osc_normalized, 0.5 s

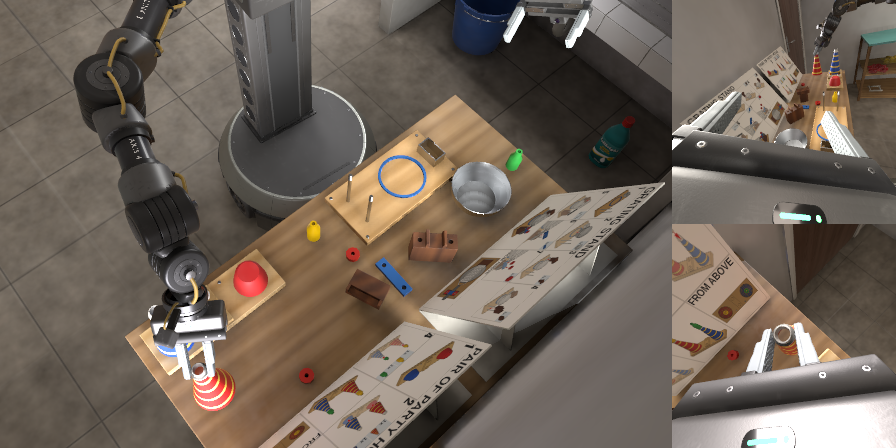R 715 -635 184, 52 -28 -81, -48 -88 0, 28. L 573 202 337, 44 -89 -14, -83 -34 -43, 110. Camera 1007 -595 1190, -34 27 -90, 57 82 3

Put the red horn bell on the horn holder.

[-0.346, 0.395, 0.331, 0.001, 0.011, 0.197, 0.54, 0.000, 0.000, 0.000, 0.000, 0.000, 0.000, -1.00]
